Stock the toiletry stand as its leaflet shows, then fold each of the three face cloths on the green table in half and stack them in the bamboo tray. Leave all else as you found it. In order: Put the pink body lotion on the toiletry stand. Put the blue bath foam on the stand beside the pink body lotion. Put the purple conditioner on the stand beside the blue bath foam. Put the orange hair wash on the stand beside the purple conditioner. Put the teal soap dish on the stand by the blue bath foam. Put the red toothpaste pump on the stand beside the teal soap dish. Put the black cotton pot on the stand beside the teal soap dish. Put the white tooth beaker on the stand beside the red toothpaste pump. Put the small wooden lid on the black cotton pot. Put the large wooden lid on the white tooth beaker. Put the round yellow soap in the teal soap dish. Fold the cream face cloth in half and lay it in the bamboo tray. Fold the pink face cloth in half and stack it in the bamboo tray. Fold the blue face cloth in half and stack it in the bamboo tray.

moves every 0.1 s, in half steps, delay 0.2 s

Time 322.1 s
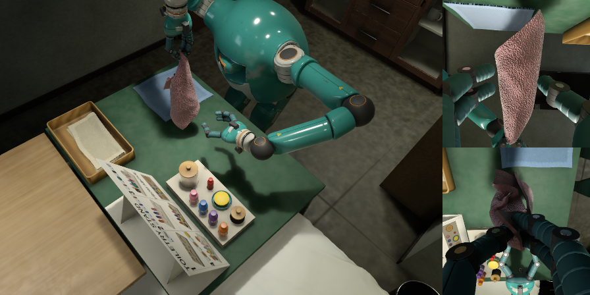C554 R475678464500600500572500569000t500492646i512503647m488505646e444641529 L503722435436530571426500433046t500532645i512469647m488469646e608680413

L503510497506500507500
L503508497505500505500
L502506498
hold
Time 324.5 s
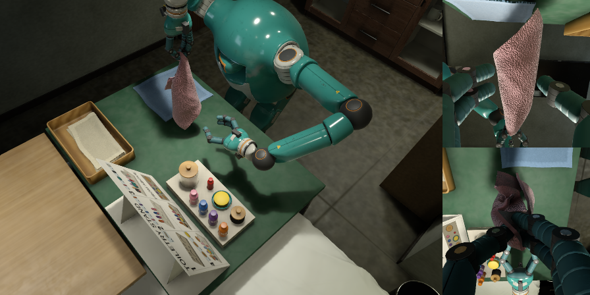C554 R475678464500600500572500569000t500492646i512503647m488505646e444641529 L504725434434521572426500433046t500532645i512469647m488469646e607682413

hold
hold
hold
hold
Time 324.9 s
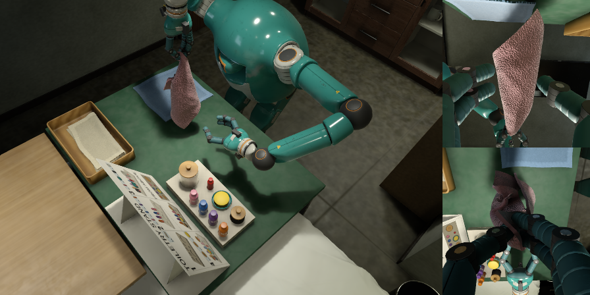C554 R475678464500600500572500569000t500492646i512503647m488505646e444641529 L504725434434521572426500433046t500532645i512469647m488469646e607682413

hold
hold
hold
hold
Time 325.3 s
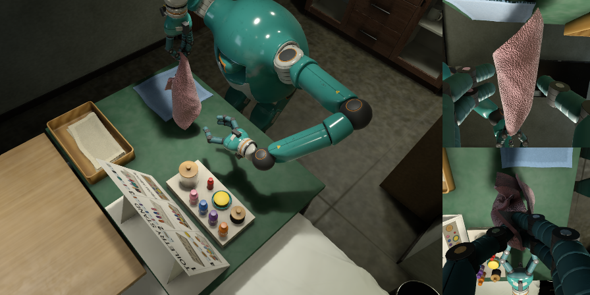C554 R475678464500600500572500569000t500492646i512503647m488505646e444641529 L504725434434521572426500433046t500532645i512469647m488469646e607682413

hold
hold
hold
hold
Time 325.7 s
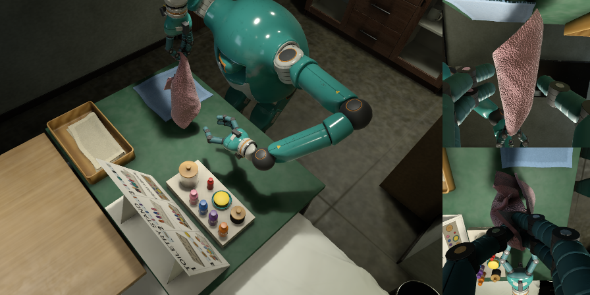C554 R475678464500600500572500569000t500492646i512503647m488505646e444641529 L504725434434521572426500433046t500532645i512469647m488469646e607682413

hold
hold
hold
hold
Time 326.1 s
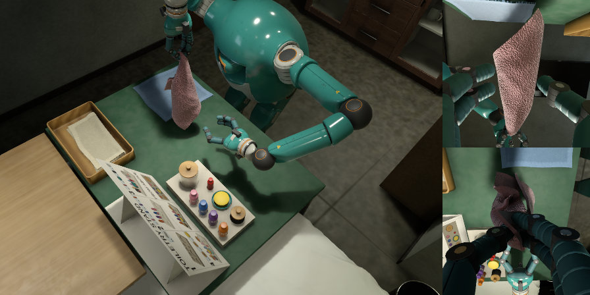C554 R475678464500600500572500569000t500492646i512503647m488505646e444641529 L504725434434521572426500433046t500532645i512469647m488469646e607682413

hold
hold
hold
hold
hold
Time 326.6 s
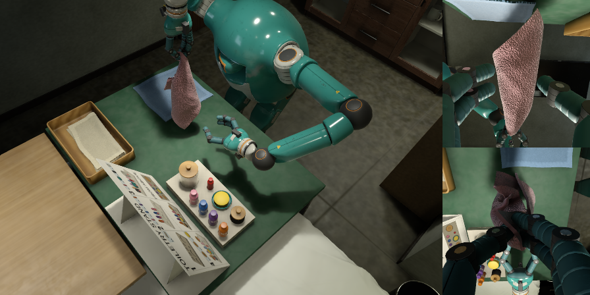C554 R475678464500600500572500569000t500492646i512503647m488505646e444641529 L504725434434521572426500433046t500532645i512469647m488469646e607682413

R500500500500498500500 Lt500497500i500503500m500503500
R500500500500494500500 L500500502t500495499i500504499
R500500500500492500500 L498498502500500502500t500498500i500503500
R500500500500490500500 Lt500493499i500506499m500505499
R500500502500490500500 L498498500498500502500t500501500i500500501m500500501
R502500502500488500500 L498500502i500499500m500500501
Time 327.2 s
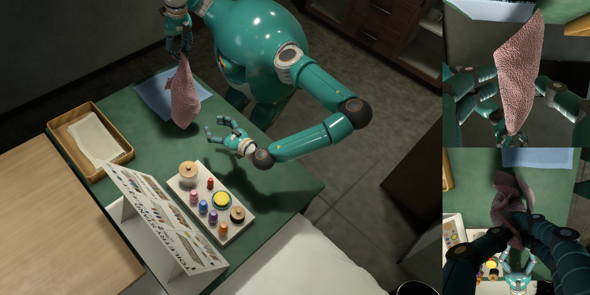C554 R475678464500600500569500572000t500492646i512503647m488504646e444641529 L504725434434520572426499433039t500529645i512472646m488472646e607682412

R502500502500486500500 L498498502498502502500t500503501
R502500502500484500500 L498498502
R500500502500482500500 L497498503498500502500
R500500502500480500500 L497498503498500502500m500500499
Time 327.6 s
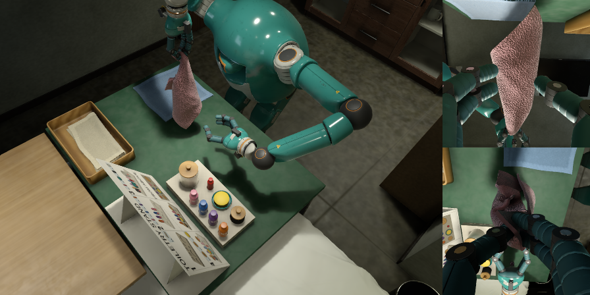C554 R476678465500600500562500578000t500492646i512503647m488504646e443642529 L503724435434520573425498433040t500529645i512472646m488472647e607682412

R502500502500478500500 L497498503499500504500
R502500500500476500500 L497496503499500504500
R502500500500474500500 L497496503497500505500
R500500502500472500500 L497496503497500505500
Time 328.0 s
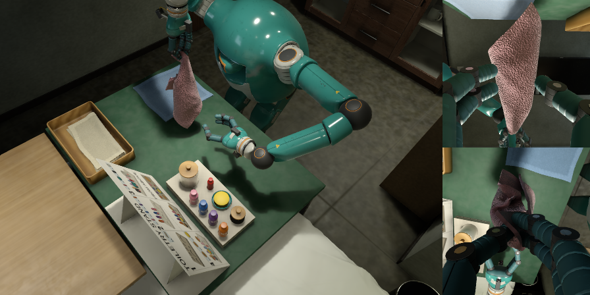C554 R476678465500600500549500587000t500492646i512503647m488504646e443643528 L503724435434519573425495433040t500529646i512472646m488472646e607682412

R503500503500470500500 L497496505499500504500
R503500503500468500500e500502500 L495496505499500504500
R502500502500466500500 L495496503497500505500
R502498502500466500500 L495494505497500507500
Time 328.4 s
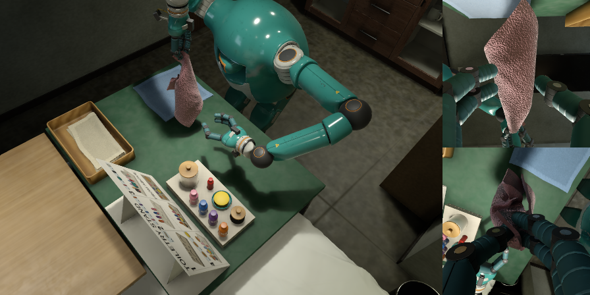C554 R476678465500600500530500595000t500492646i512503647m488504646e442644528 L502723436433518572426492434040t500529646i512472646m488472646e607682412

R502500502500468500500 L495494505497500507500
R503500503500468500500 L495496505497502507500e496492499
R503500503500466500500 L495496505497502507500
R500500502500466500500 L493494506497500507500
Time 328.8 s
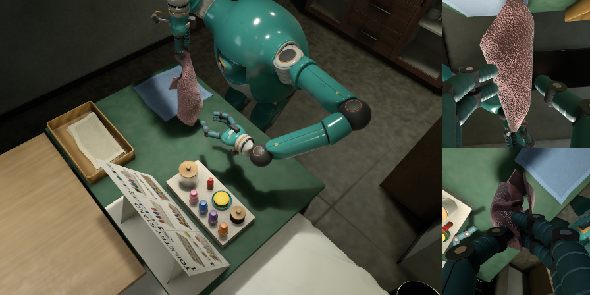C554 R477678466500600500505500600000t500492646i512503647m488504646e441645527 L501722437433516572426487434040t500529646i512472646m488472646e606682412

R500502502500466500500 L493496506497500505500
R503500503500466500500 L493494506495500507500
R505500503500466500500 L494494508496500509500
R502500502500466500500 L494494508497500507500
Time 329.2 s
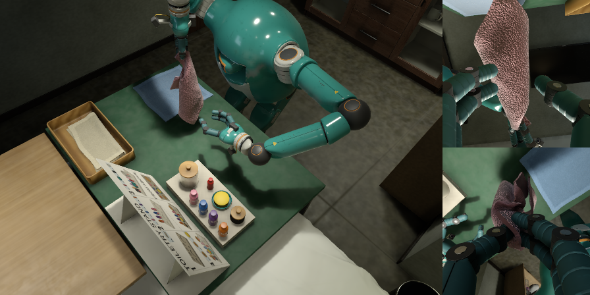C554 R477678466500600500480500598000t500492646i512503647m488504646e441647526 L500721438432515572426482435040t500529646i512472646m488472646e606682412

R502500502500466500500 L493494506497502507500
R502500502500466500500 L493494506497502507500
R503500503500466500500 L493494506497500507500
R503500503500466500500e501494506 L495494505497500507500
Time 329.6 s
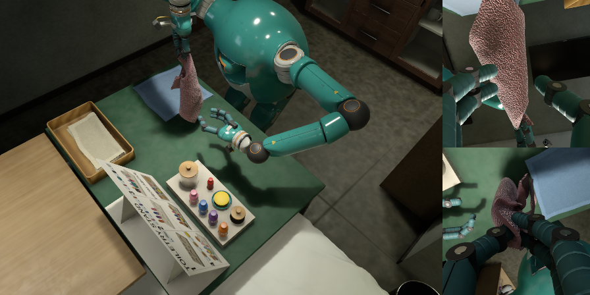C554 R478678467500600500456500590000t500492646i512503647m488504646e440649525 L498720440432512572427477436040t500529646i512472646m488472646e605682411

R502500502500468500500e505484511 L495494507497500507500
R502498502500470500500 L495494507495500507500
R500498502500470500500 L495494505497500507500
R500502502500472500500 L495496503497500507500
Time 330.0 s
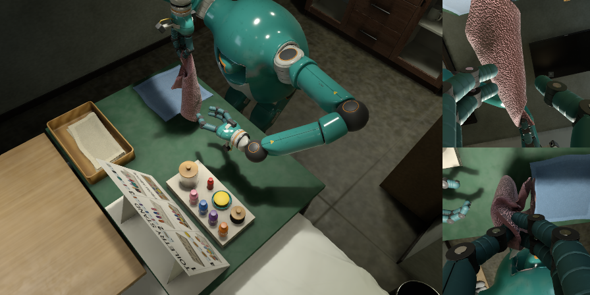C554 R479678467500600500435500576000t500492646i512503647m488504646e440647526 L497718441432510572428472436040t500529646i512472646m488472646e605682411

R502500502498474500500 L495496503
R502500502498476500500 L495496503497500505500
R502500502500478500500 L497496505497502505500
R502500502502480500500e503494505 L497498505499502504500
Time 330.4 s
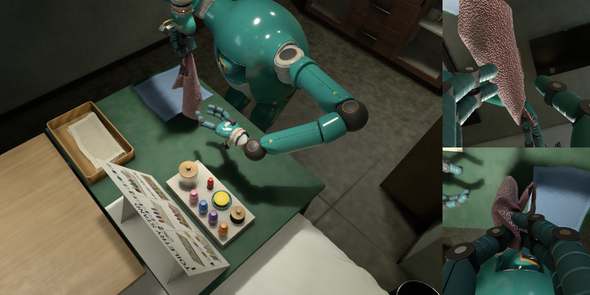C554 R479678468500600500421500561000t500492646i512503647m488504646e440649525 L496717442431509572430468437040t500529646i512472646m488472646e604682411

R500500502500482500500 L497498503499500504500
R500498502500484500500e502490510 L497496503499500504500
R500498502500486500500 L497496503
R502500502500486500500 L497498503498500502500
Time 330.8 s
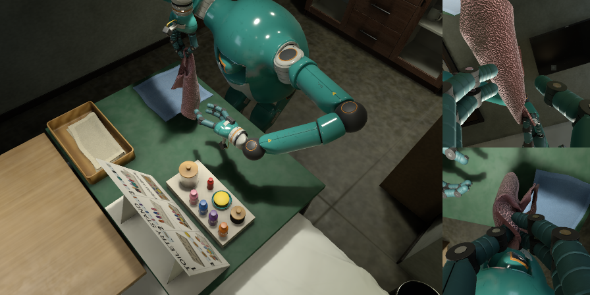C554 R479678468500600500413500549000t500492646i512503647m488504646e440647526 L495717443431508572431464438040t500529646i512472646m488472646e604683411

R502502500500488500500 L497498503498500502500
R500500500500490500500 L498498502498500502500
R500500500500494500500 L498498502498500502500
R500500500500496500500 L498498502498500502500
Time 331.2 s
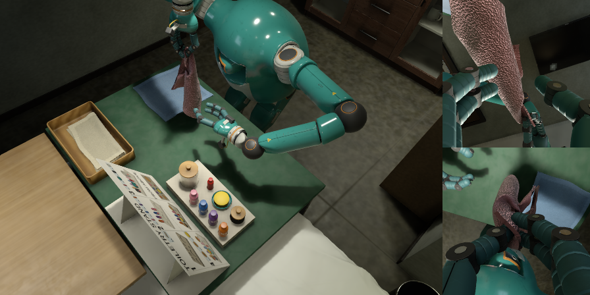C554 R480678468500600500409500541000t500492646i512503647m488504646e440647526 L494716443431507572431462438040t500529646i512472646m488472646e603683410

hold
R500498500500498500500
hold
hold
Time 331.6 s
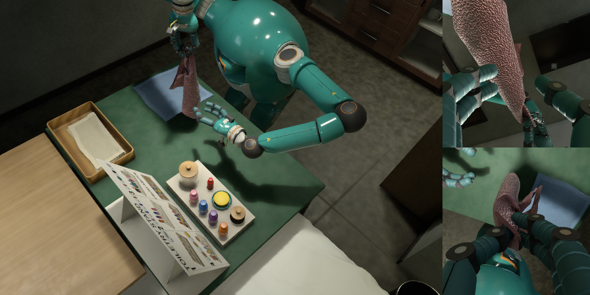C554 R479678468500600500408500538000t500492646i512503647m488504646e440648526 L494716444431507572432461438040t500529646i512472646m488472646e603683410

hold
hold
hold
hold
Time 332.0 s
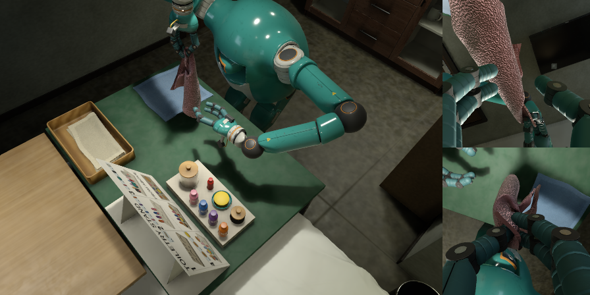C554 R479677468500600500407500538000t500492646i512503647m488504646e440648526 L494716444431507572432461438040t500529646i512472646m488472646e603683410

hold
hold
hold
hold
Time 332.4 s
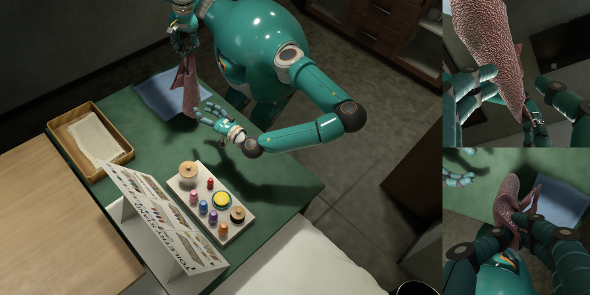C554 R480677468500600500407500538000t500492646i512503647m488504646e440648526 L494716444431507572432461438040t500529646i512472646m488472646e603683410

hold
hold
hold
hold
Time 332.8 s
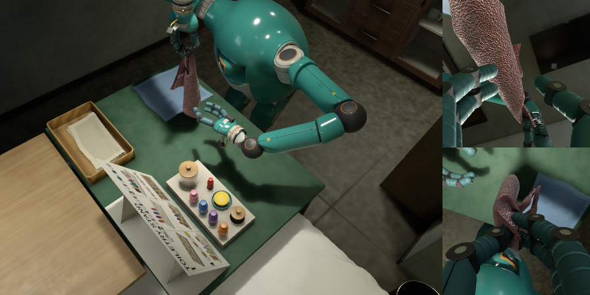C554 R480677468500600500407500538000t500492646i512503647m488504646e440648526 L494716444431507572432461438040t500529646i512472646m488472646e603683410

hold
hold
hold
hold
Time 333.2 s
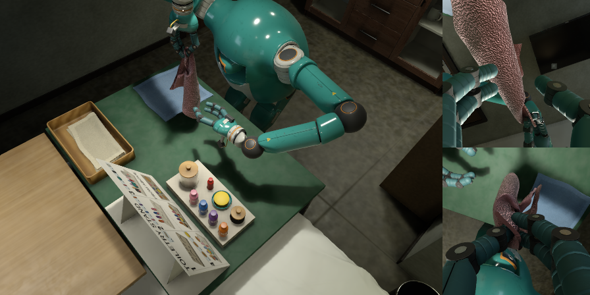C554 R479677468500600500407500538000t500492646i512503647m488504646e440648526 L494716444431507572432461438040t500529646i512472646m488472646e603683410

hold
hold
hold
hold
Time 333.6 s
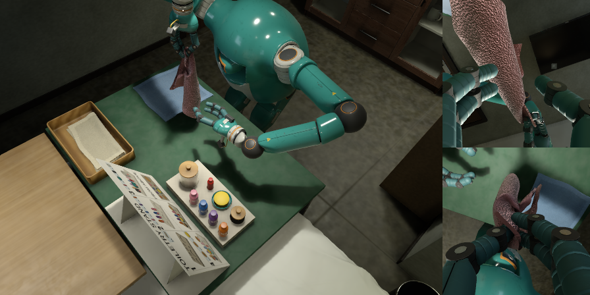C554 R479677468500600500407500538000t500492646i512503647m488504646e440648526 L494716444431507572432461438040t500529646i512472646m488472646e603683410

hold
hold
hold
hold
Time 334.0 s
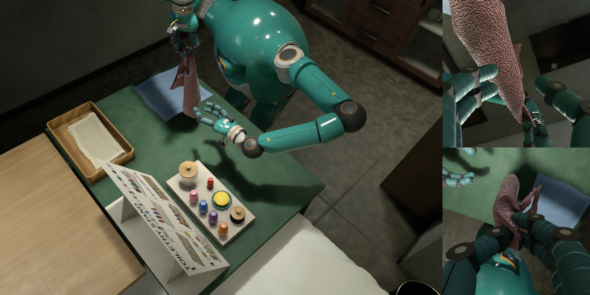C554 R479677468500600500407500538000t500492646i512503647m488504646e440648526 L494716444431507572432461438040t500529646i512472646m488472646e603683410

hold
hold
hold
hold
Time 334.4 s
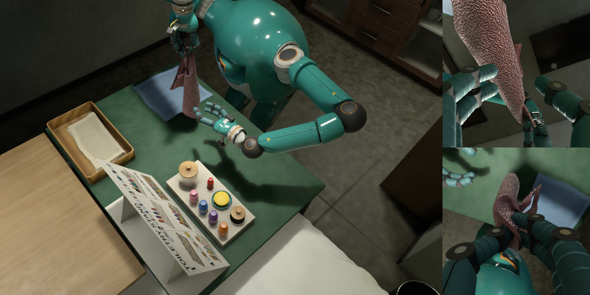C554 R479677468500600500407500538000t500492646i512503647m488504646e440648526 L494716444431507572432461438040t500529646i512472646m488472646e603683410

hold
hold
hold
hold
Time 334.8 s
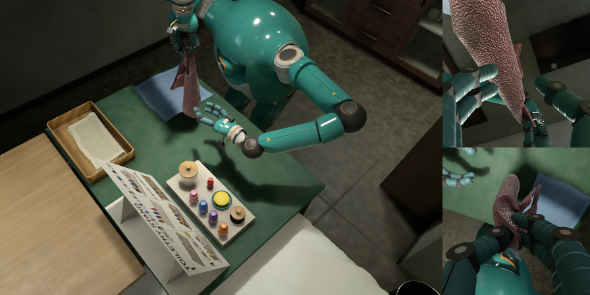C554 R479677468500600500407500538000t500492646i512503647m488504646e440648526 L494716444431507572432461438040t500529646i512472646m488472646e603683410

hold
hold
hold
hold
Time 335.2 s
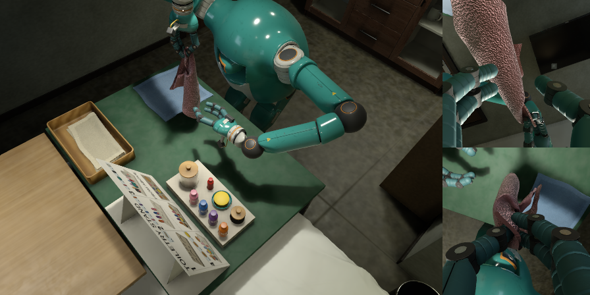C554 R479677468500600500407500538000t500492646i512503647m488504646e440648526 L494716444431507572432461438040t500529646i512472646m488472646e603683410

hold
hold
hold
hold
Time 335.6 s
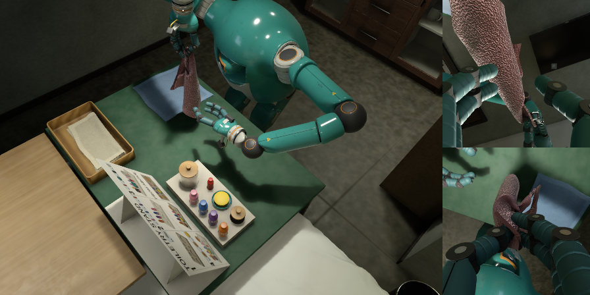C554 R479677468500600500407500538000t500492646i512503647m488504646e440648526 L494716444431507572432461438040t500529646i512472646m488472646e603683410

hold
hold
hold
hold
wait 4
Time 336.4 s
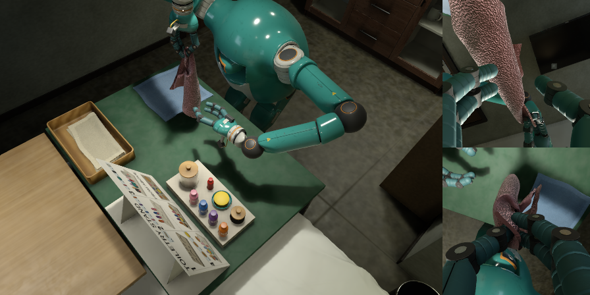C554 R479677468500600500407500538000t500492646i512503647m488504646e440648526 L494716444431507572432461438040t500529646i512472646m488472646e603683410

hold
hold
hold
hold
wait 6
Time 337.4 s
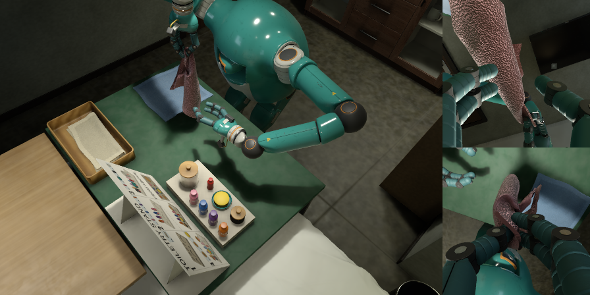C554 R479677468500600500407500538000t500492646i512503647m488504646e440648526 L494716444431507572432461438040t500529646i512472646m488472646e603683410

hold
hold
R500500500500496500500
R500500500500492500500
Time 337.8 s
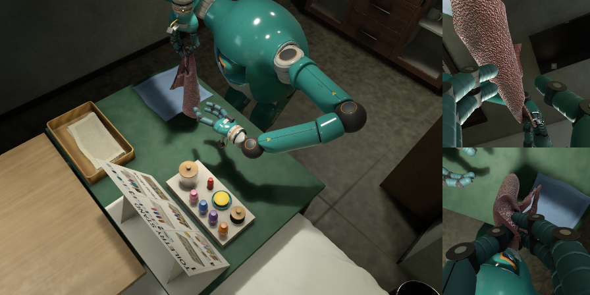C554 R479677468500600500407500538000t500492646i512503647m488504646e440648526 L494716444431507572432461438040t500529646i512472646m488472646e603683410

R500500500500490500500
R500500500500488500500
R500500500500484500500
R500500500500480500500
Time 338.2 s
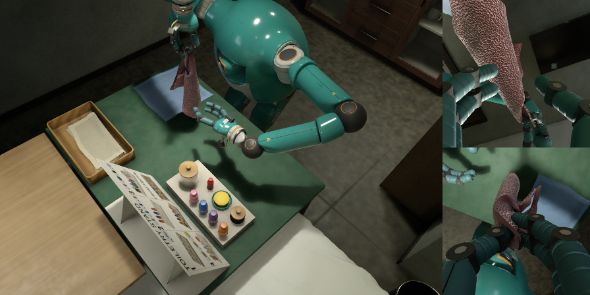C554 R479677468500600500405500531000t500492646i512503647m488504646e440648525 L494716444431507572432461438040t500529646i512472646m488472646e603683410

R500500500500478500500
R500500500500476500500e501494506
R500500500500474500500e503486512
R500500502500470500500
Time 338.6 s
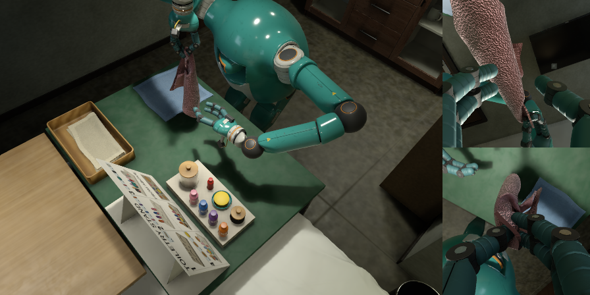C554 R479678468500600500401500516000t500492646i512502647m488504646e440648525 L494716444431507572432461438040t500529646i512472646m488472646e603683410

R500500502500468500500
R500502500500466500500
R500500498500466500500
R500500500500464500500e501496504
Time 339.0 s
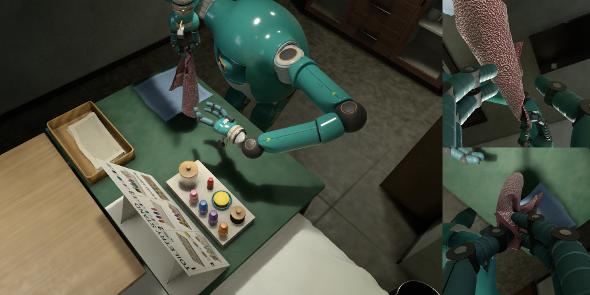C554 R480678468500600500400500492000t500493646i512502647m488504646e440648525 L494716444431507572432461438040t500529646i512472646m488472646e603683410

R500500500500464500500e504488509
R500498500500464500500
R500498500500464500500
R500500500500464500500e498504498
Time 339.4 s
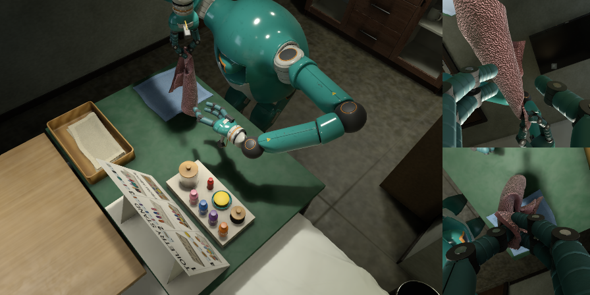C554 R479678468500600500406500466000t500493646i512502647m488504646e440648526 L494716444431507572432461438040t500529646i512472646m488472646e603683410

R500500500500466500500e501496504
R500500500500466500500e502490508
R500500500500464500500
R500500500500464500500
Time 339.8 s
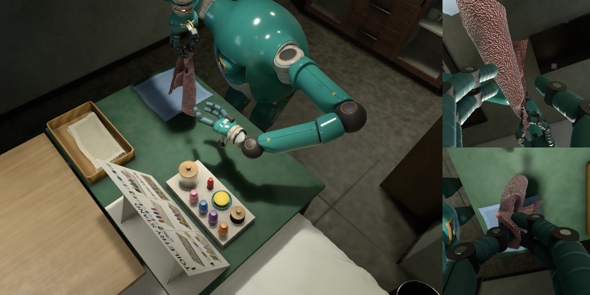C554 R479678468500600500418500443000t500493646i512503647m488504646e440647526 L494716444431507572432461438040t500529646i512472646m488472646e603683410

R500502500500464500500
R500500500500464500500e500504498
R500500500500464500500e501496504
R500498500500466500500e504490507
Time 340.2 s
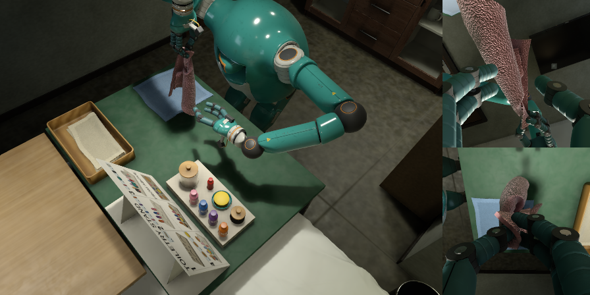C554 R479678468500600500436500423000t500493646i512503647m488504646e440648525 L494716444431507572432461438040t500529646i512472646m488472646e603683410

R500498500500466500500
R500500500500464500500
R500500500500464500500
R500500500500464500500e498504498
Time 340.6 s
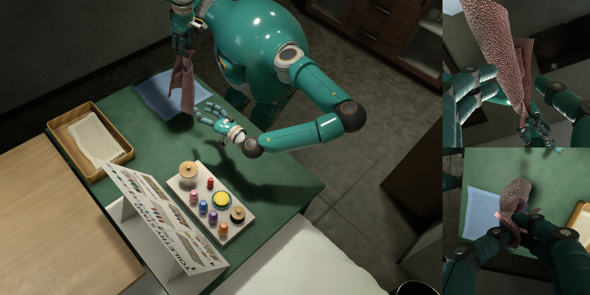C554 R479678468500600500458500409000t500493646i512503647m488503646e440648525 L494716444431507572432461438040t500529646i512472646m488472646e603683410

R500500500500466500500e501494504
R500500500500468500500e502490508
R500500500500470500500
R500500500500472500500
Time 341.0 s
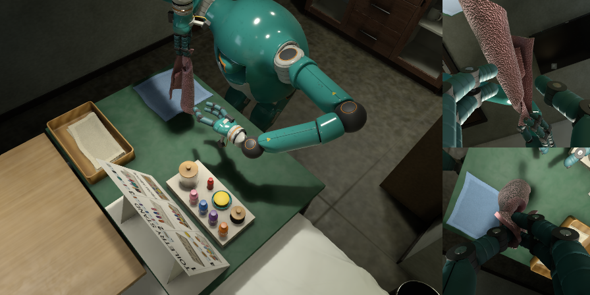C554 R479678468500600500482500402000t500493646i512503647m488503646e440648526 L494716444431507572432461438040t500529646i512472646m488472646e603682410

R500500500500474500500
R500500500500476500500
R500500500500480500500
R500500500500482500500
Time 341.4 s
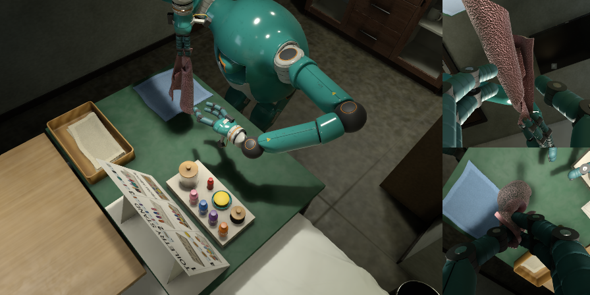C554 R479678468500600500502500400000t500493646i512503647m488503646e440649525 L494716444431507572432461438040t500529646i512472646m488472646e603682410

R500500500500486500500
R500500500500488500500e500498502
R500500500500490500500
R500500500500492500500
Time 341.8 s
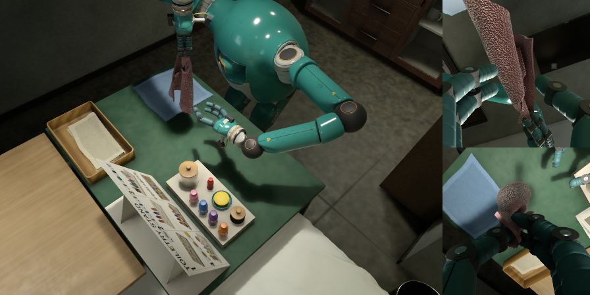C554 R479678468500600500513500401000t500493646i512503647m488503646e439649524 L494716444431507572432461438040t500529646i512472646m488472646e603682410

R500500500
hold
hold
hold
